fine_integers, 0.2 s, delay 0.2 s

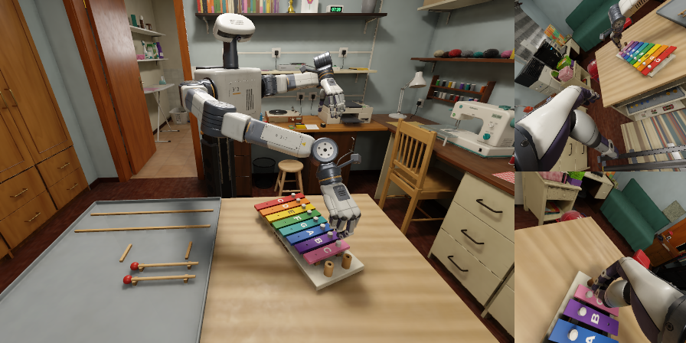R 780 -218 102, 0 0 -100, 92 -39 0, 0, tips 15 43 123, 24 50 125, 6 49 125, -10 41 57, -22 41 52. L 451 201 309, 0 0 -100, -88 48 0, 96, tips 15 12 123, 21 -106 124, 4 -106 125, -13 -107 122, -28 -104 102. Base. Camera 974 -718 533, -65 62 -45, 69 72 -1
77990,-21818,10153,26213,17270,-9,0,1495,4315,12344,2378,4969,12460,614,4939,12455,-981,4142,5692,-2190,4140,5204,45109,20061,30860,-16050,26992,17,9600,1506,1198,12309,2110,-10565,12424,396,-10618,12530,-1255,-10691,12154,-2815,-10438,10222,0,0,0

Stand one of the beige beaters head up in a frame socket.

77948,-21898,10994,26223,17264,11,0,1693,5766,11744,2126,4292,12198,590,4236,12052,-981,4288,5599,-2170,4174,5122,45046,20060,30864,-16047,26983,13,9600,1502,1196,12309,2112,-10564,12424,396,-10617,12531,-1257,-10692,12154,-2817,-10436,10223,-16,-18,-5
